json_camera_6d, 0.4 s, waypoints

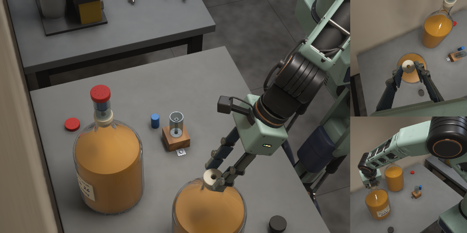R 86 112 1163, -45 63 63, -20 -76 62, 40. Base. Camera 1286, 1 -63 -77
{"arm": {"position": [0.086, 0.112, 1.163], "rotation": [-0.873, -0.154, -0.463, -0.197, -0.757, 0.623], "gripper": 0.040}, "base": [0.000, 0.000, 0.000]}

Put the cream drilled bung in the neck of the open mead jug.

{"arm": {"position": [0.087, 0.112, 1.162], "rotation": [-0.873, -0.154, -0.462, -0.197, -0.757, 0.623], "gripper": 0.054}, "base": [0.001, 0.000, 0.000]}
